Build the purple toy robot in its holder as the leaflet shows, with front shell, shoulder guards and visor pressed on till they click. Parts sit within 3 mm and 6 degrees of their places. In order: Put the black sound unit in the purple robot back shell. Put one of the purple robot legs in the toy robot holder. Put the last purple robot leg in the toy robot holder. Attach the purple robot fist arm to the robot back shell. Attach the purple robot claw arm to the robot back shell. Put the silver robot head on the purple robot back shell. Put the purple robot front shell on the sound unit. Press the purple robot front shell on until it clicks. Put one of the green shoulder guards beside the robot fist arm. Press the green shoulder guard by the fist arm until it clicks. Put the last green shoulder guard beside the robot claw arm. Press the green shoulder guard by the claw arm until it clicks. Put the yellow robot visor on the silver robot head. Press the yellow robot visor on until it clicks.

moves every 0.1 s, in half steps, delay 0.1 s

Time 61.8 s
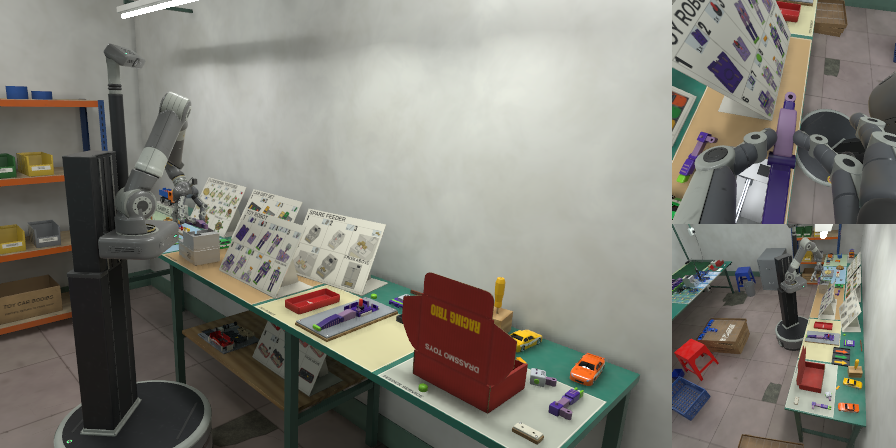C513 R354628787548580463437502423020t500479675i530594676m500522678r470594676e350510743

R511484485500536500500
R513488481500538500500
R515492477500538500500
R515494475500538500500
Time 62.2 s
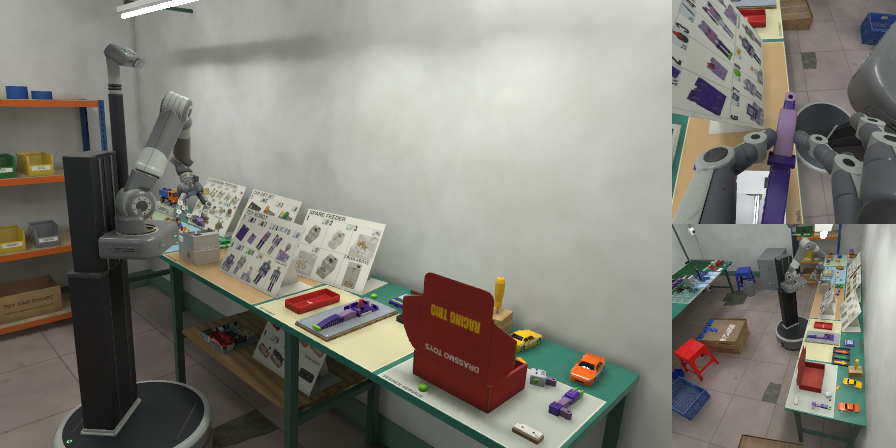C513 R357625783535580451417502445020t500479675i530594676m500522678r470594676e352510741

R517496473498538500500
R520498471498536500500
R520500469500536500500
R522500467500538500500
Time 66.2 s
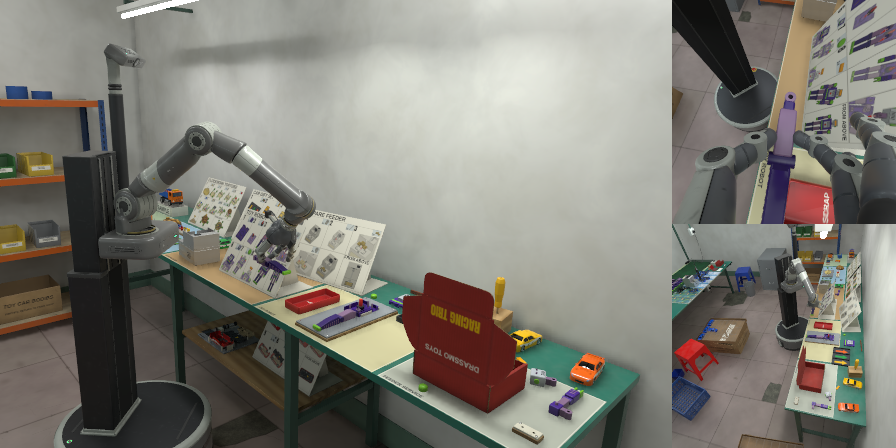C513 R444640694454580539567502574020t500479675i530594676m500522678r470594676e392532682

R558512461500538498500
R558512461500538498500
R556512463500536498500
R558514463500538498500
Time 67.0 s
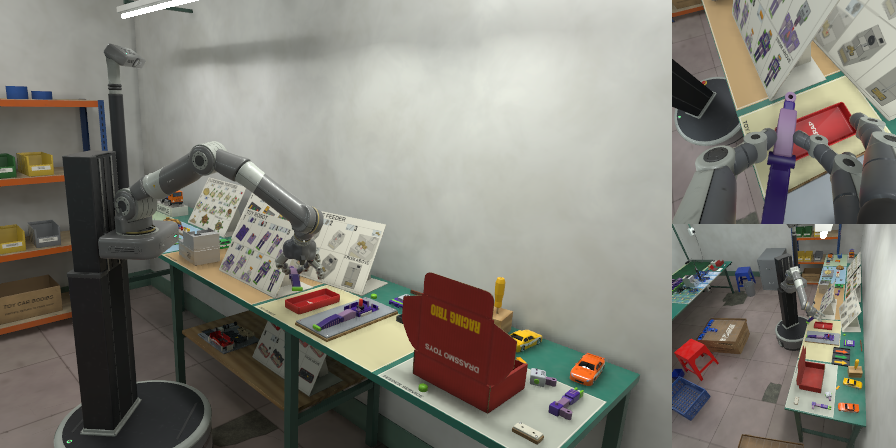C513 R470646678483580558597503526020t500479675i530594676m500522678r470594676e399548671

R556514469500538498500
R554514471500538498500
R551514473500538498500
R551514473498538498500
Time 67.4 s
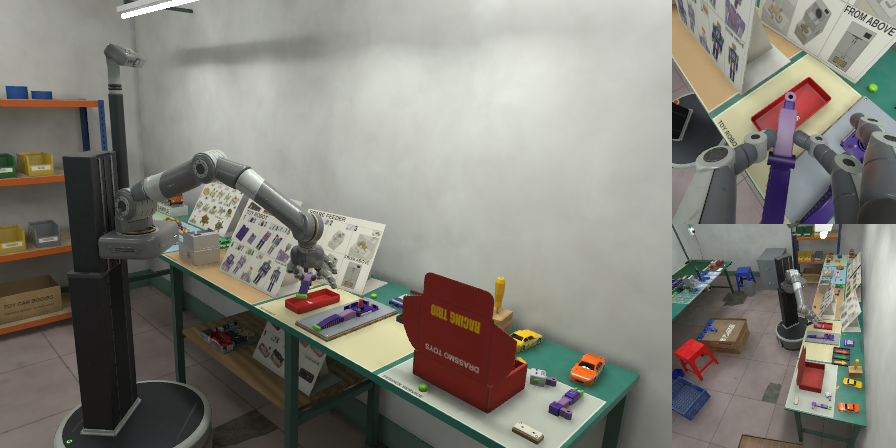C513 R483649671499580560600503497020t500479675i530594676m500522678r470594676e400554667

R551514475498538498500
R549514477500538498500
R545514478500540498500
R541516478498540498500
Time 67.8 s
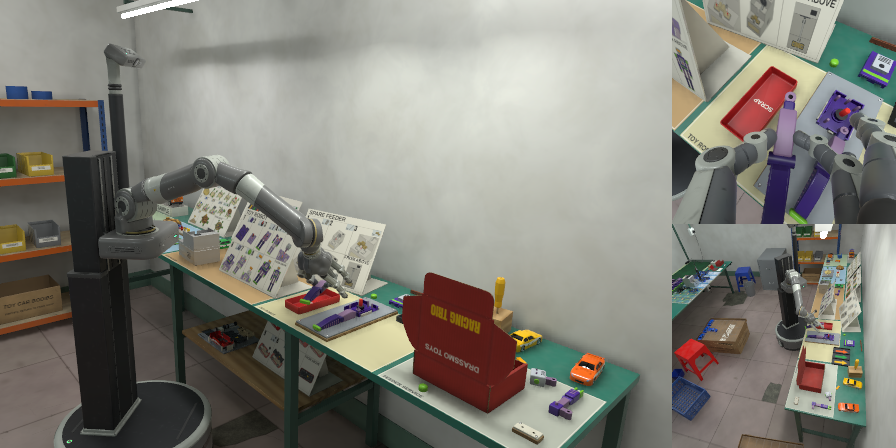C513 R493652666514580559596503473020t500479675i530594676m500522678r470594676e402558665

R537518482498538498500
R535520486498538498500
R529522489498536498500
R520522493498532498500
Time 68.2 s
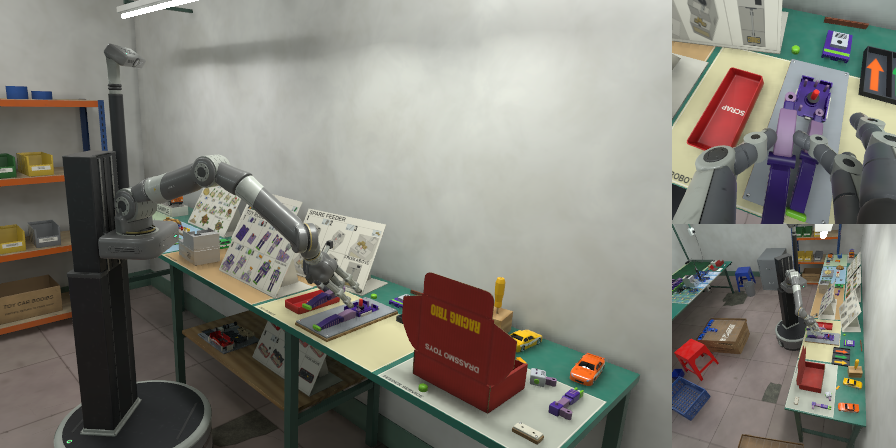C513 R503657660532580551582503443020t500479675i530594676m500522678r470594676e402557666

R512522497498524498500
R504520500498514498500
R502512502
R500504502500502500500
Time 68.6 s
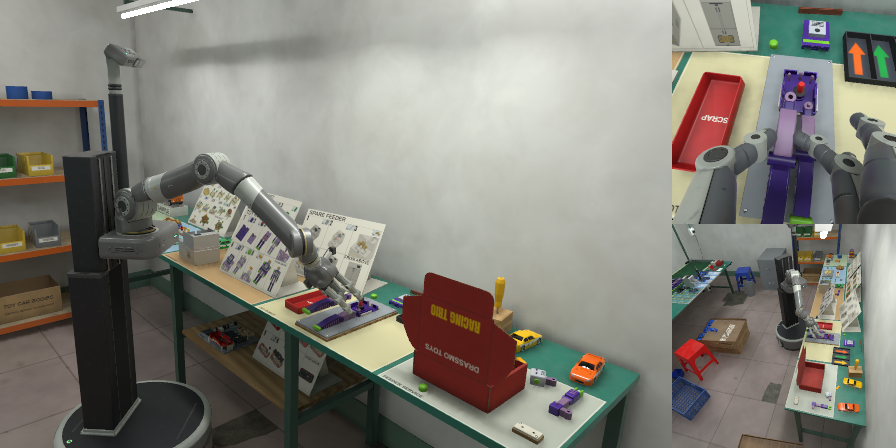C513 R505662659540580545573501431020t500479675i530594676m500522678r470594676e402556668

hold
hold
hold
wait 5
R506502504500496500500
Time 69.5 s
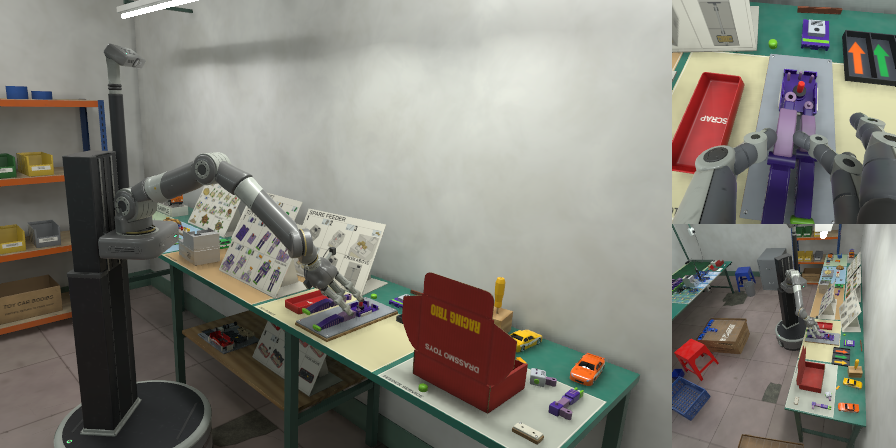C513 R505662660541580544572502431020t500479675i530594676m500522678r470594676e402556668

R512506509498492500500
R510512509
R504516504500498500500
R500518500
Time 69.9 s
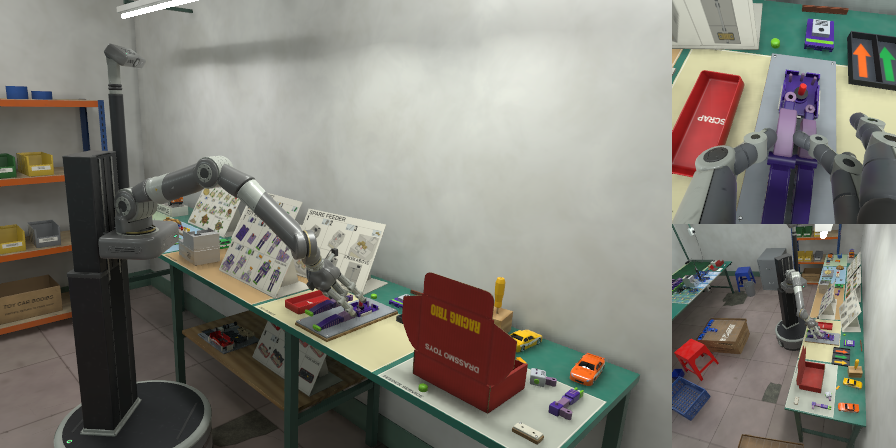C513 R507664661539580545575501434020t500479675i530594676m500522678r470594676e403558668

R500518498
R500516500
R498516502
R498514500
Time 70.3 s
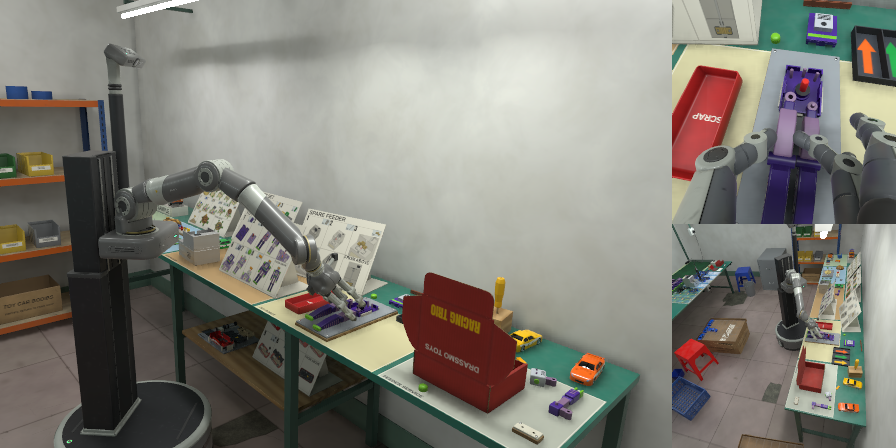C513 R507668661539580546575501434020t500479675i530594676m500522678r470594676e404561667

R500510500
R500504500
R500500500
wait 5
Rt500510496m500480492
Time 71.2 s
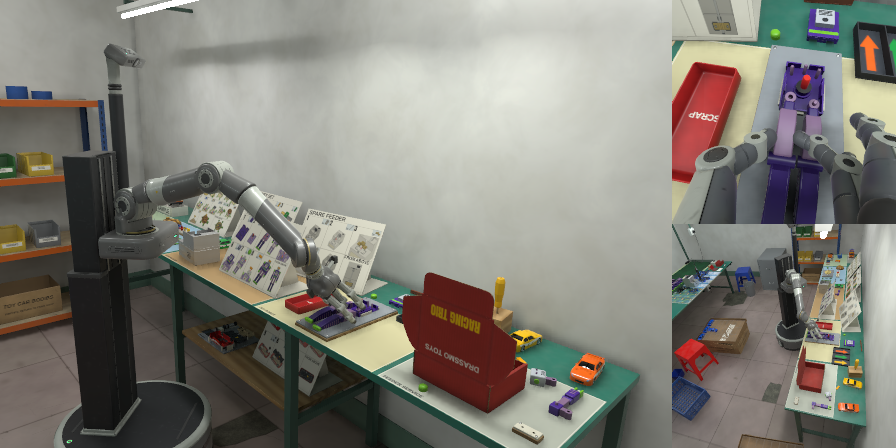C513 R507670661539580546575501434020t500479675i530594676m500522678r470594676e404563667

Rt500501500m500499500
Rt500498500m500501500
Rt500498500m500502500
Rt500496500m500503500
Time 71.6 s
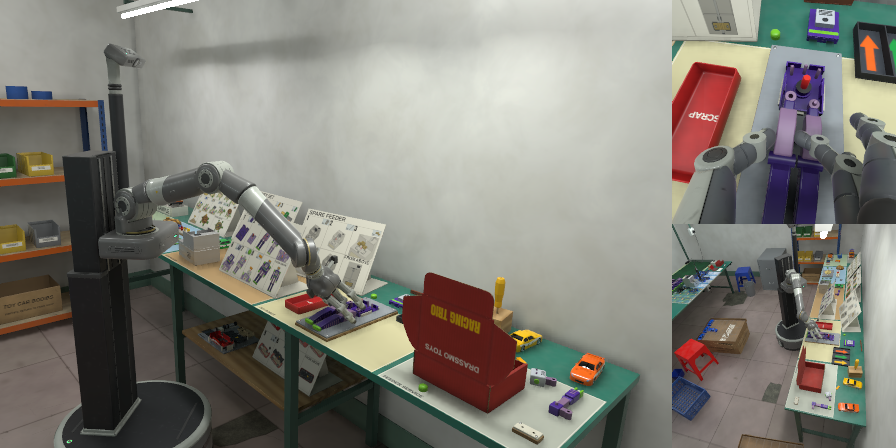C513 R507670661539580546575501434024t500477676i530594676m500524678r470594676e404563667

Ri500502499r500502499
Rt500497500m500502500
hold
R500498500
R500494500
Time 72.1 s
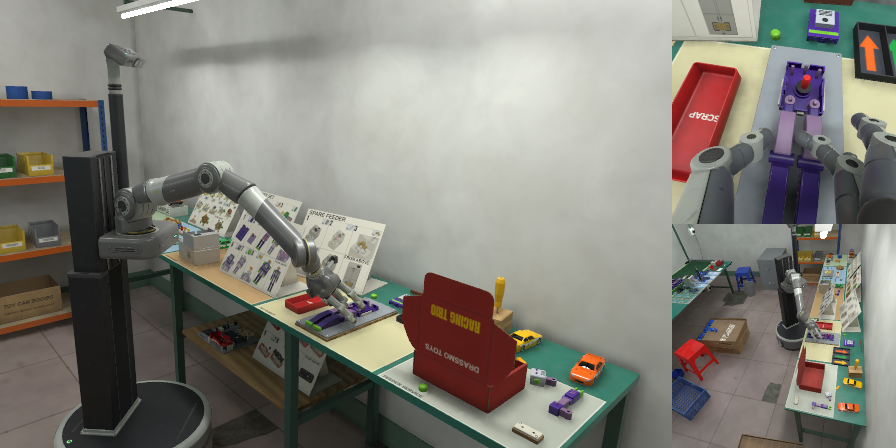C513 R507669661539580546575501434029t500473676i530596675m500526678r470595675e404562667

R500484500i500509496r500509496
R500474500i500518490r500518490
R500470500t500499500i500517490r500517490
R498474500i500515490r500515490
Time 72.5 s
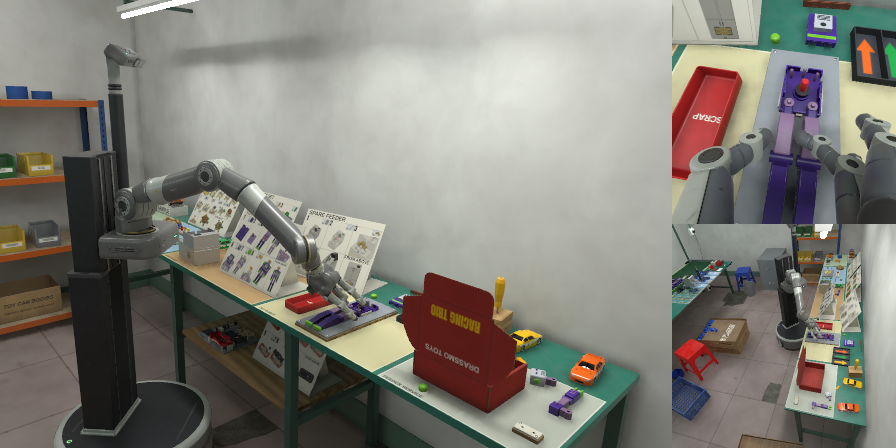C513 R507666661539580546575501434031t500473676i530604671m500526678r470604672e404560667

R500482500i500511492r500511492
Ri500509494r500509494
Ri500507495r500507495
R500500500
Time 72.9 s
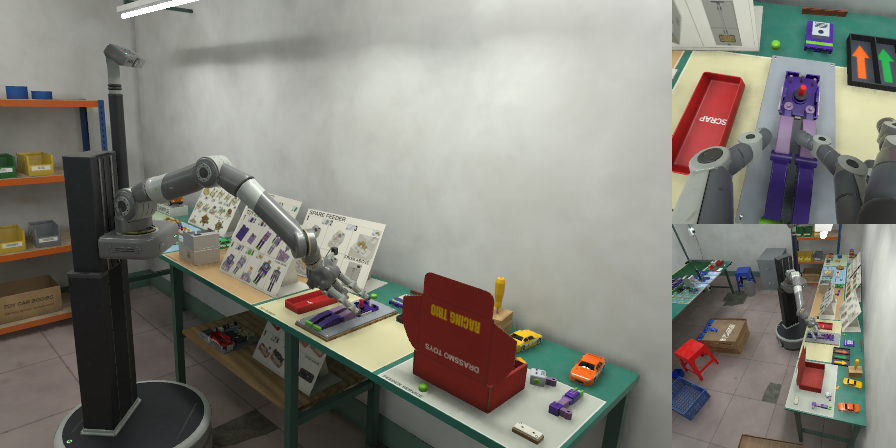C513 R507662661539580545575501434031t500472676i530621660m500526678r470620660e403558668

hold
hold
Ri500501499r500501499
R500490502t500495500m500505500r500501499
R500474502i500502498
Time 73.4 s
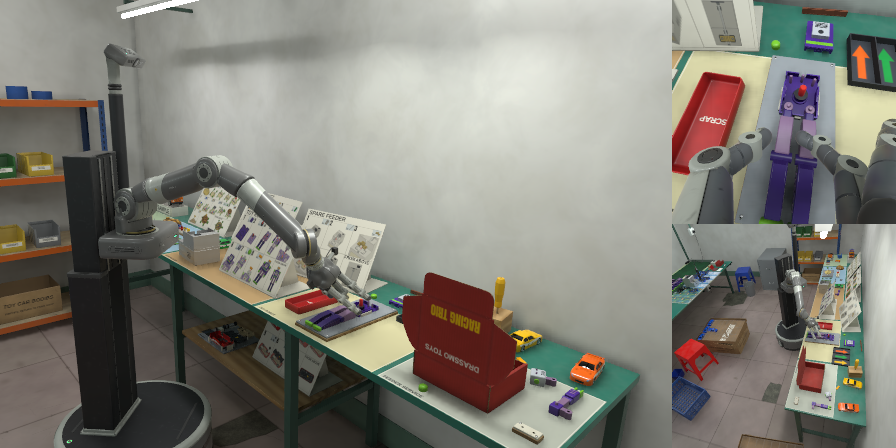C513 R507662661539580546575501434031t500472676i530623658m500526678r470624658e403558668

R498448502
R498422502498502500500
R500404506498506500500
R497396514498508502500
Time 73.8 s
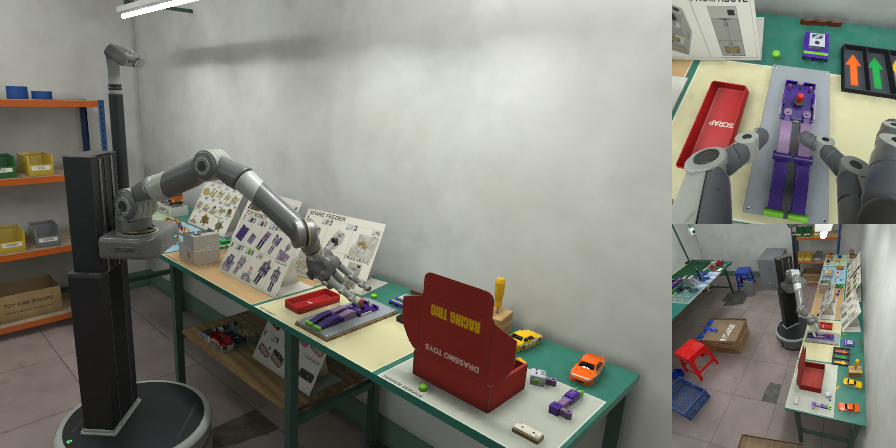C513 R507651661539580545574501433041t500467676i530623659m500531678r470623658e400551670

R495396522496510502500
R494400534496514502500
R492406548496518502500e464428566
R487414559494520502500
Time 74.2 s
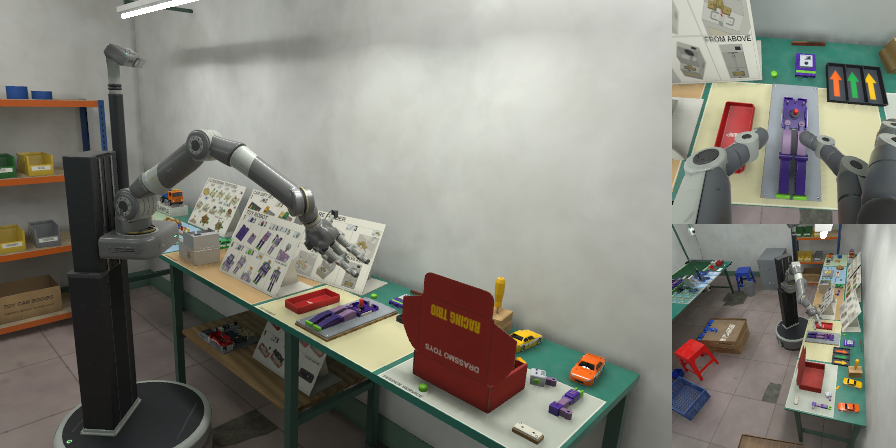C513 R506629666543581539568500427041t500467676i530623659m500531678r470623658e393536678

R484422573492520502500
R482432581492522504500
R479442587494522504500
R475450593494522504500
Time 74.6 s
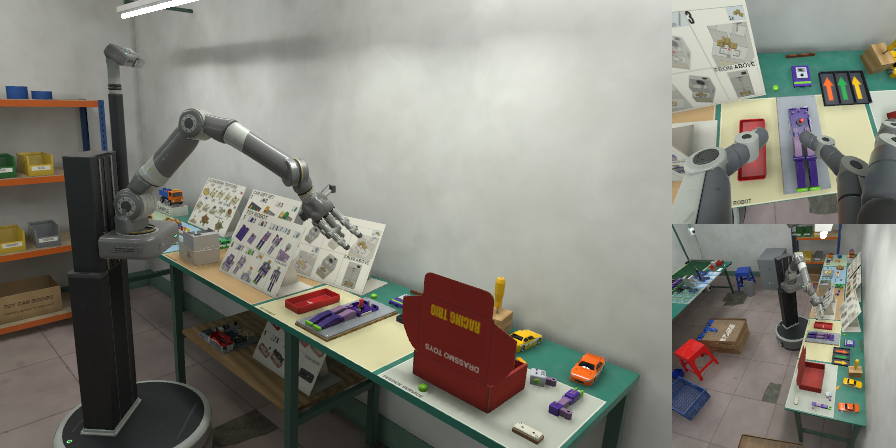C513 R502611681548584528555496417041t500467676i530623659m500531678r470623658e383520695

R471458595492524506500
R471464597492524506500
R469470599494522504500
R467474598494520506500
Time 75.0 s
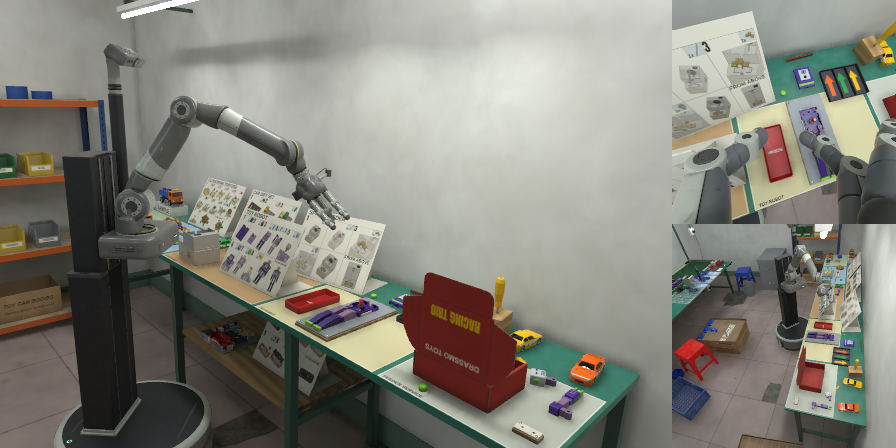C513 R496601701549586515539493408041t500467676i530623659m500531678r470623658e371511711

R463478598494520506500
R463484598494522506500
R459488598494522506500
R457488598494522506500
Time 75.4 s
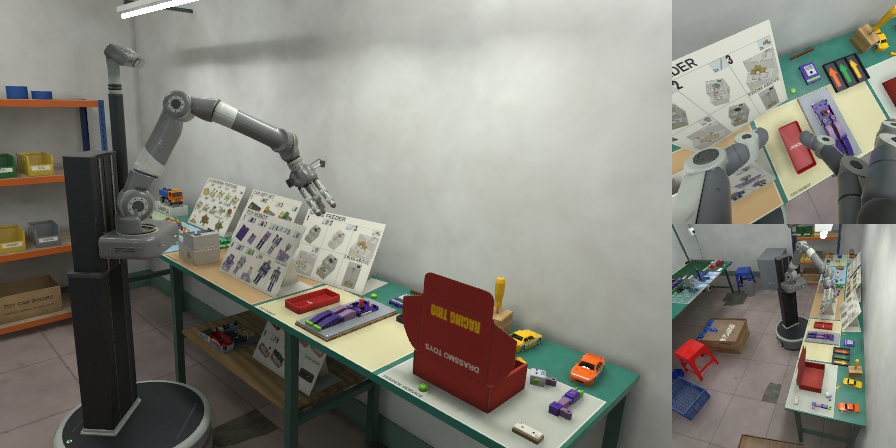C513 R488596722548588503523491403041t500467676i530623659m500531678r470623658e360507723

R455490598494520506500
R455494598494520506500
R451498596494520508500
R449500595494520508500
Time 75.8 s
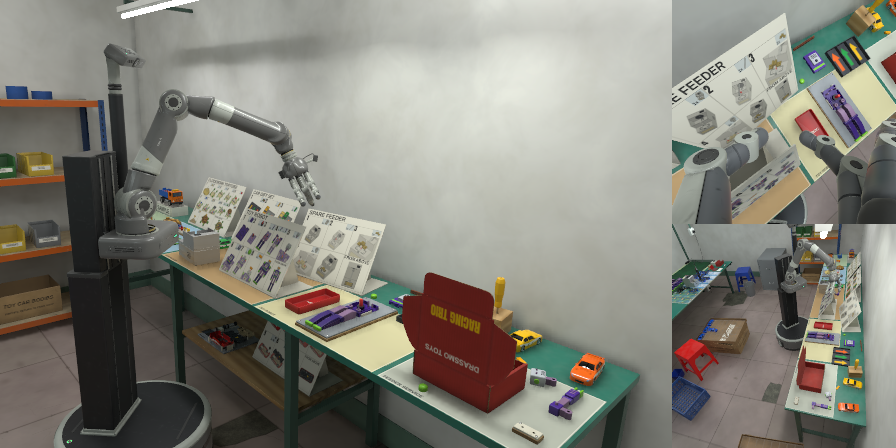C513 R478594744545589493508488401041t500467676i530623659m500531678r470623658e353507733

R447502593494520506500
R445504591496520506500
R443506591496520508500
R443508589496520508500
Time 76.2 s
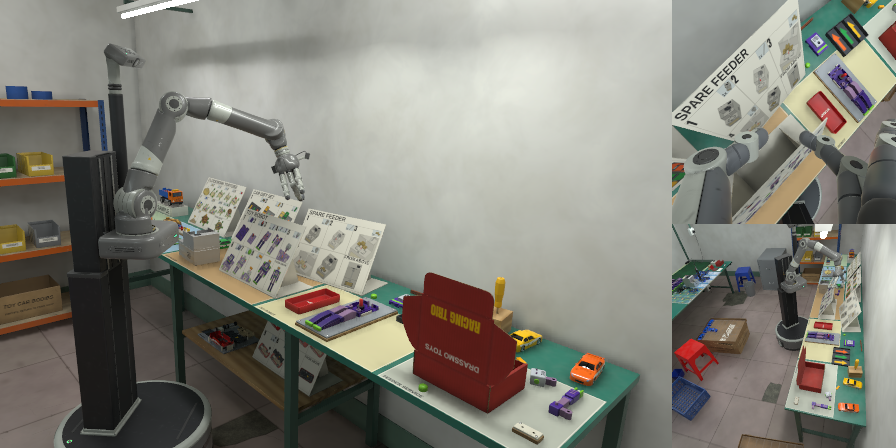C513 R466594764539590483493485401041t500467676i530623659m500531678r470623658e348509744

R439510589496520506500
R437512585496520506500
R436512583498520508500e485530555
R438516583498518508500
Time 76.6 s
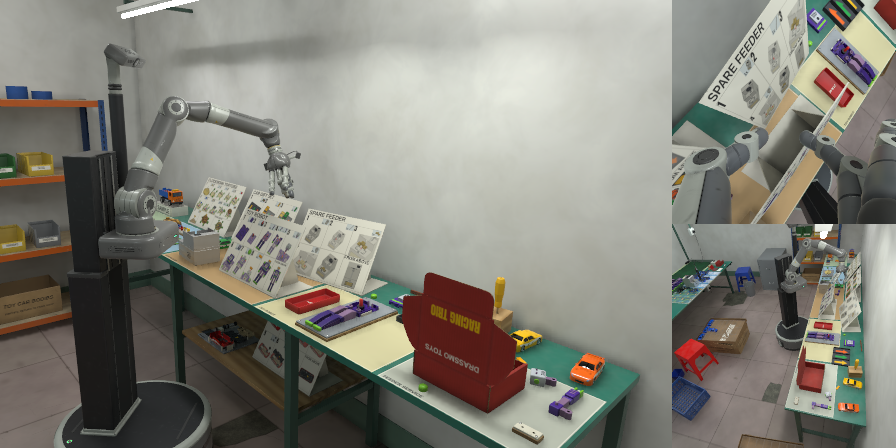C513 R452596783532591475478482404041t500467676i530623659m500531678r470623658e344514755

R436518583498518508500
R434520579498520508500
R432522577498520506500
R432524575500520506500
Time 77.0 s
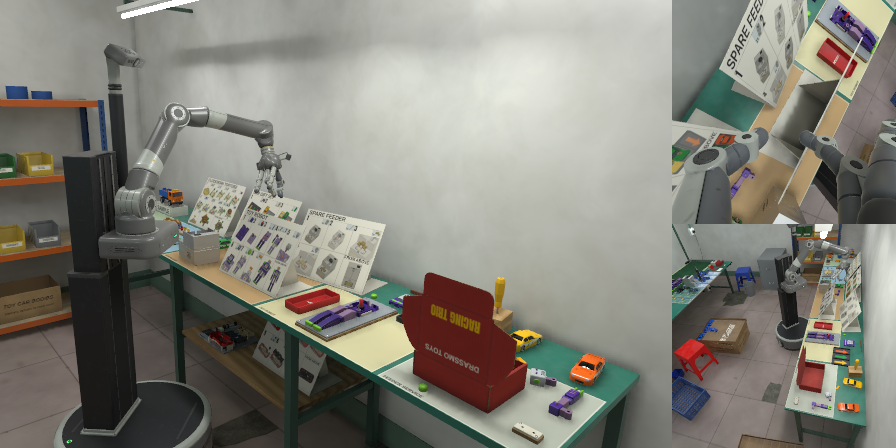C513 R437599801523592469464479409041t500467676i530623659m500531678r470623658e341521766

R430528574500520508500
R430530570500520508500
R430534570500518508500
R430538566500520508500
